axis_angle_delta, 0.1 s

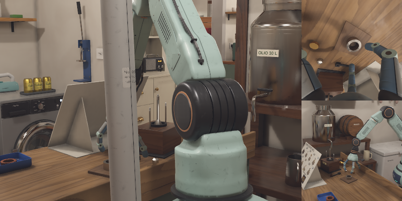R 522 -12 84, 19 10 -98, 84 51 21, 118, tips 0 -112 126, 39 23 147, -39 23 147. Base. Camera -691 476 457, 88 -45 -17, -45 -89 -1

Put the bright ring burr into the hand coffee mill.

position: -0.2 0.2 -2.4; gripper: 11.8; thumb: 0.0 0.0 0.0; index: 0.0 0.0 0.0; middle: 0.0 0.0 0.0
base: 0.0 0.0 0.0
